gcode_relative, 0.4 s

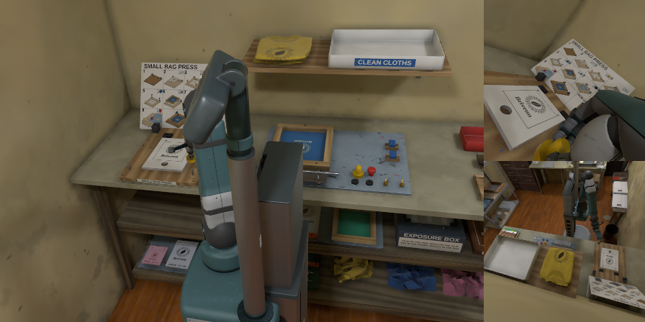R 305 -421 128, 19 -23 -95, 38 -88 29, 14, tips 15 30 124, 21 58 125, 4 59 125. Base. Camera -250 822 1004, 23 -79 -57, -97 -23 -7

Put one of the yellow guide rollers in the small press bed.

G91 G1 X8.2 Y-5.6 Z-30.9 A5.3 B3.8 C1.1 S0.0
M100 (base) -0.1 0.0 0.0
